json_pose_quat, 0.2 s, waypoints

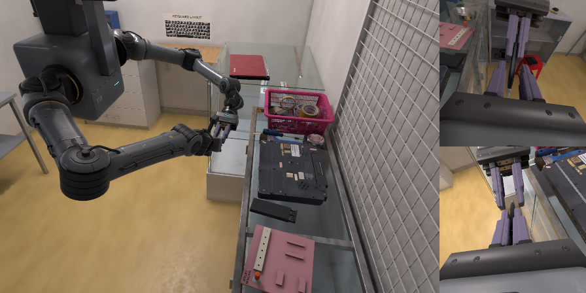R 495 -22 1126, 14 81 -57, 98 -17 0, 9. L 502 20 1117, -17 -94 -29, -98 18 0, 26. Base. Camera 628 -869 1758, -11 79 -60, 99 15 2
{"right": {"position": [0.495, -0.022, 1.126], "rotation": [0.296, -0.679, -0.570, -0.355], "gripper": 0.009}, "left": {"position": [0.502, 0.020, 1.117], "rotation": [0.458, 0.514, -0.616, 0.383], "gripper": 0.026}, "base": [0.000, 0.000, 0.000]}

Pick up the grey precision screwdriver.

{"right": {"rotation": [0.297, -0.678, -0.570, -0.356], "gripper": 0.000}, "left": {"position": [0.506, 0.040, 1.123]}}
